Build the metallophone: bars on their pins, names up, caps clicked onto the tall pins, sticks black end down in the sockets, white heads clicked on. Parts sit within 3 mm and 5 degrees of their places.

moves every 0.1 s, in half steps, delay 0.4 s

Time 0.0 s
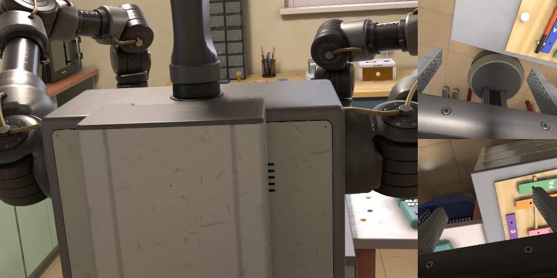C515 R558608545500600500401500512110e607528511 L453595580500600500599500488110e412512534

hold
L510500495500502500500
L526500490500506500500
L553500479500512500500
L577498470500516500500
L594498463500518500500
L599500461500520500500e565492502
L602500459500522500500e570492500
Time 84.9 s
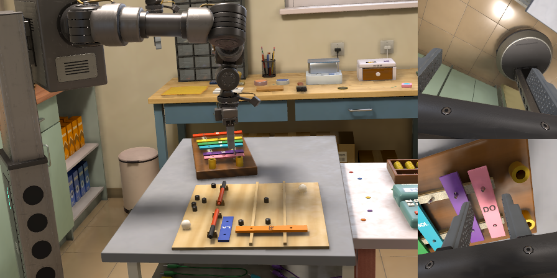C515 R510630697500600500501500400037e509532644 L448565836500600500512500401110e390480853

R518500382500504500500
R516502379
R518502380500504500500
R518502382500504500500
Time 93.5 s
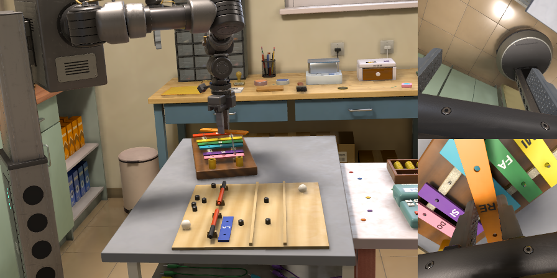C515 R504626732500600500543500590025e509526682 L448565836500600500512500401110e390480853

R491506566501466498500
R492520558501468498500
R492530550500472500500
R493538534500482500500
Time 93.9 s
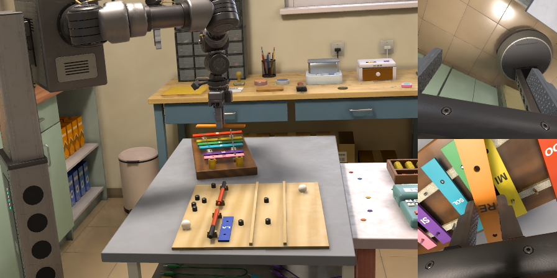C515 R502625747500600500517500598025e504525696 L448565836500600500512500401110e390480853

R496540518500492500500
R500528506
R500510500
hold
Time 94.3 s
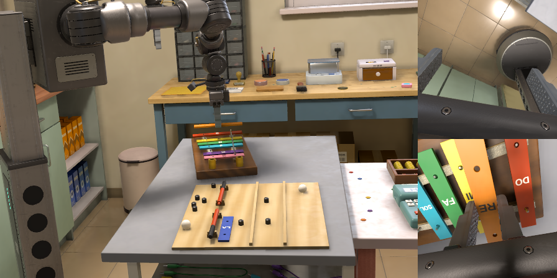C515 R501629758500600500498500600025e500528705 L448565836500600500512500401110e390480853

hold
hold
R500502500
R500506500
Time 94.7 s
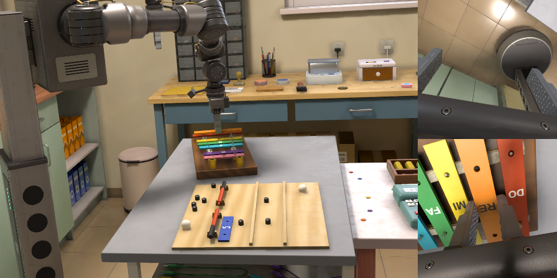C515 R500634760500600500495500600025e498532708 L448565836500600500512500401110e390480853

R500510500
R501514498
R501516498
R500518500
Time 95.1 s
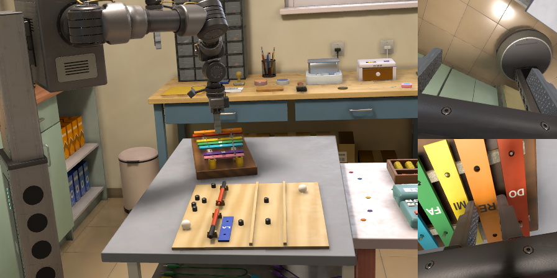C515 R500635760500600500495500600025e498532708 L448565836500600500512500401110e390480853

R500516500
R500514500
R500508500
R500504500
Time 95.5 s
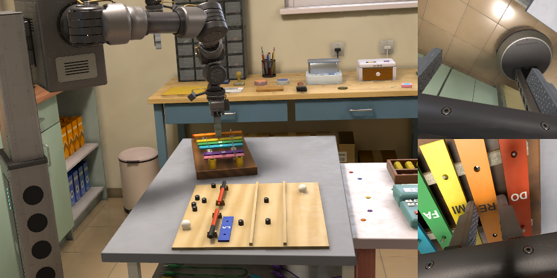C515 R500638760500600500495500600025e498534709 L448565836500600500512500401110e390480853

hold
hold
R500502500500498500510
R500502500500498500504
hold
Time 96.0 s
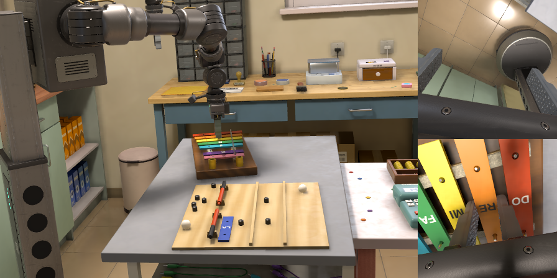C515 R500639760500600500495500600025e498536709 L448565836500600500512500401110e390480853

hold
hold
hold
hold
hold
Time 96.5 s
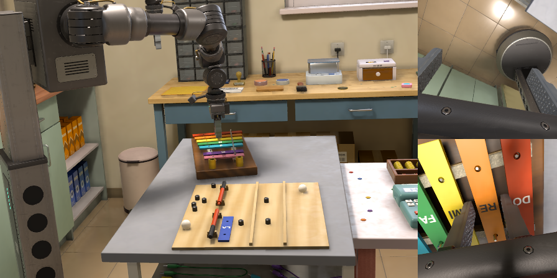C515 R500640760500600500494500600031e498536709 L448565836500600500512500401110e390480853

hold
R499482496500502500500
R500464487500504500500
R502454456500514500500
R502458423500524500500
R502470396500532500500
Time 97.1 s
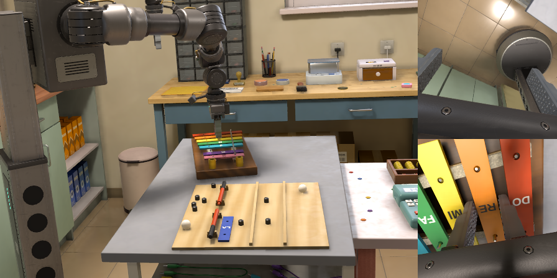C515 R500640760500600500494500600029e498536709 L448565836500600500512500401110e390480853

R502482389500536500500e539478401
R502492385500538500500
R501496387500536500500
R502498385499536502500
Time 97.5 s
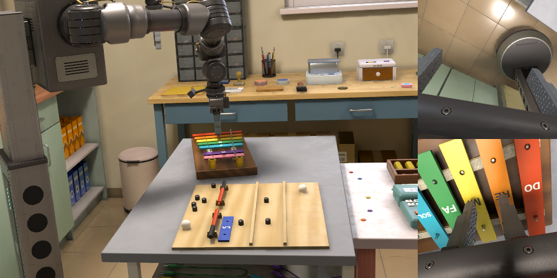C515 R500632752500600500503500600029e503530700 L448565836500600500512500401110e390480853

R502498383499538502500
R502500383499538502500
R502500383500536500500
R502500385498536499500
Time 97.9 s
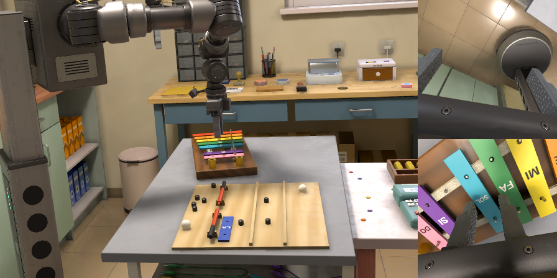C515 R501630730501600501527499596029e509527680 L448565836500600500512500401110e390480853

R504500385498538499500
R502500385499538502500
R502498383500536500500e471494381
R502498383500536500500e464492383
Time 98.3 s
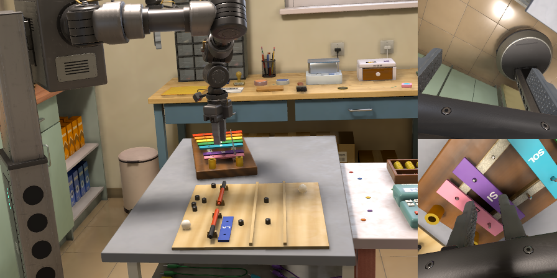C515 R501629704500600501554499584029e511527651 L448565836500600500512500401110e390480853

R502498383500536500500e454496382
R501500387499538502500e442516382
R502500383498538499500
R502500383498538499500
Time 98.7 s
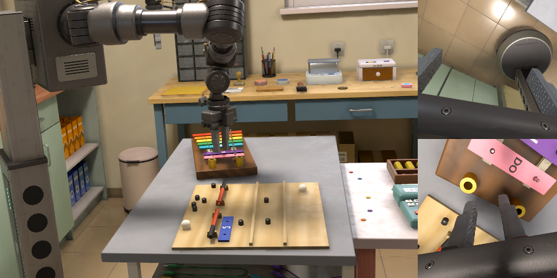C515 R501629681500600500573500568029e505526627 L448565836500600500512500401110e390480853

R502498383500536500500
R504498385500536500500
R502500385500538500500
R501500387500536500500
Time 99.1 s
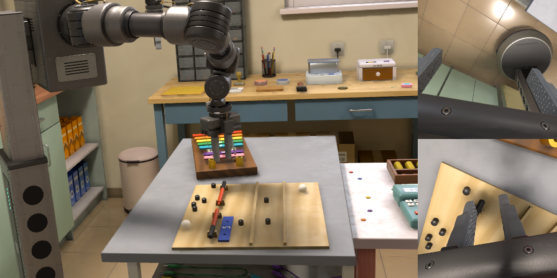C515 R502629658500600500588500547029e492529604 L448565836500600500512500401110e390480853

R504502385498536499500
R503504387498536499500
R501510393500534500500
R502522404500532500500
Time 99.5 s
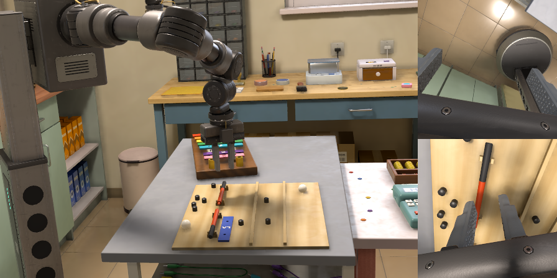C515 R502629638500600500597500526029e480529591 L448565836500600500512500401110e390480853

R503532415498528499500
R501542444498518499500
R501542471500510500500
R499528489
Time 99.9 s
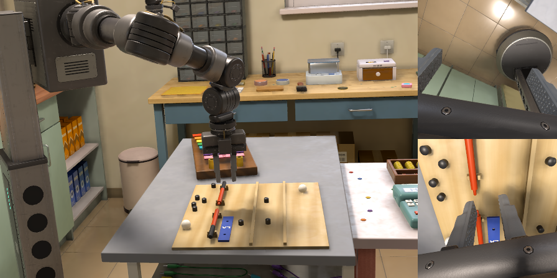C515 R502630614500600501600500499029e462530578 L448565836500600500512500401110e390480853

hold
R499500502
hold
hold
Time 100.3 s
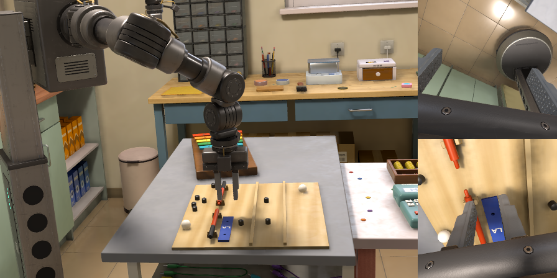C515 R503638603500600500599500487029e462531578 L448565836500600500512500401110e390480853

hold
hold
R501500503
hold
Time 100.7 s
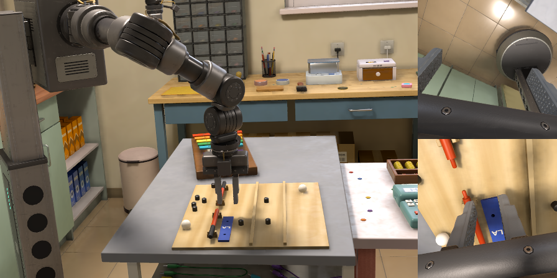C515 R502639603500600500599500487029e462531578 L448565836500600500512500401110e390480853

hold
hold
R500506500500500500471
R499512502
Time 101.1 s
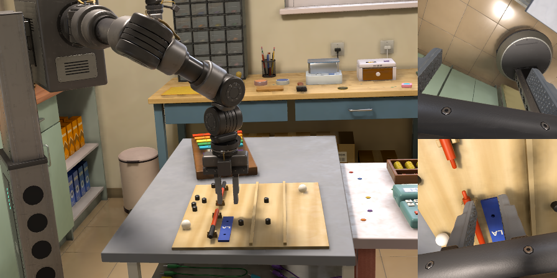C515 R503639603500600500599500487029e462531578 L448565836500600500512500401110e390480853

R499516502
R499516502
R499516502
R499516504
R499522504
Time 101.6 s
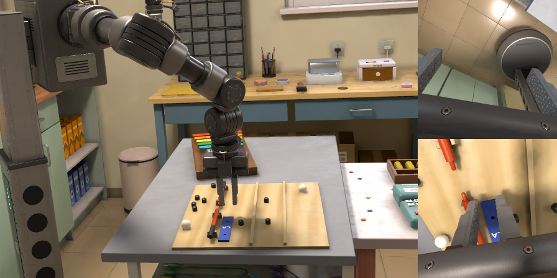C515 R503640604500600500599500487015e463531579 L448565836500600500512500401110e390480853

R500526500
R499522491
R499514483
R495506475
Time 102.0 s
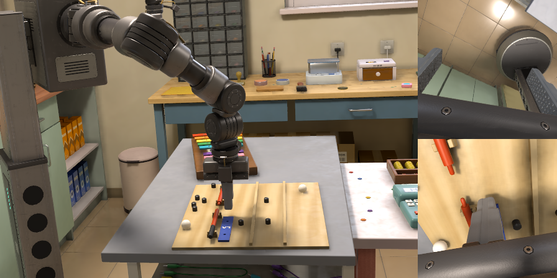C515 R503644604500600500599500487000e466532580 L448565836500600500512500401110e390480853

R496500473
R496500473
R497500476
R497500484
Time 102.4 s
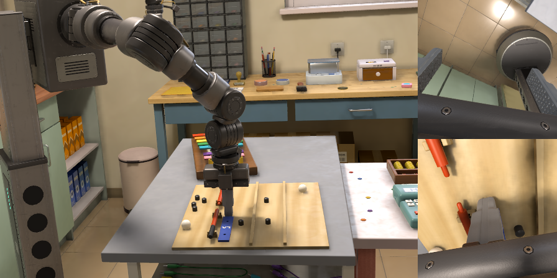C515 R503648603500600500599500487000e467533581 L448565836500600500512500401110e390480853

hold
hold
hold
R501480498
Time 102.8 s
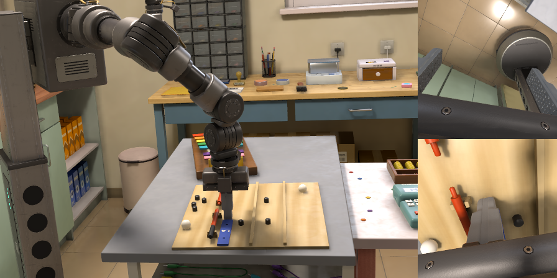C515 R502648598500600500599500487000e465532580 L448565836500600500512500401110e390480853

R499460491498500499537
R496446461
R490448427500500500500
R486460401
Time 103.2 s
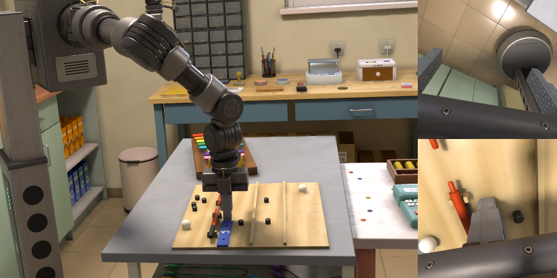C515 R502648597500600500599500487000e464532579 L448565836500600500512500401110e390480853

R485476390
R487490391
R489500400
R492514428
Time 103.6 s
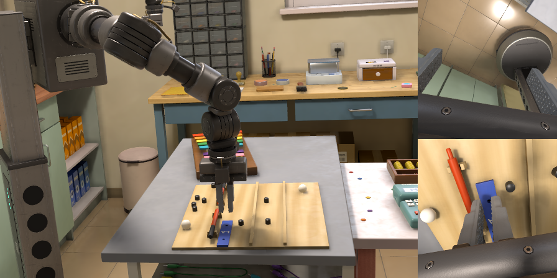C515 R500637585500600500599500487026e453530574 L448565836500600500512500401110e390480853

R494524454
R498518480
R499508491
hold
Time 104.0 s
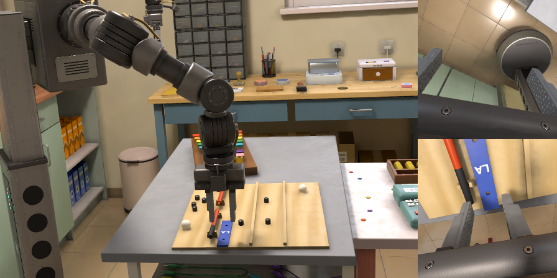C515 R498637565500600500599500487037e450529572 L448565836500600500512500401110e390480853

hold
hold
hold
R500512500498498499500e511494504
